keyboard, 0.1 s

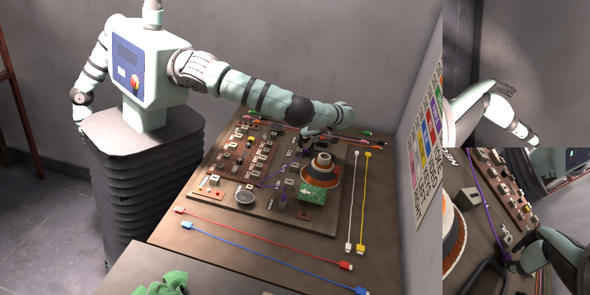R 351 770 1146, 8 98 19, -92 0 39, 9, tips 13 24 104, 13 55 105, 5 36 62. L -381 965 1452, 73 -35 59, 17 -74 -65, 81, tips 13 10 103, 18 -89 104, 3 -90 105. Base. Camera 1613, 2 56 82, 100 -4 0

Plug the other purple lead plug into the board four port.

R> f2 z4
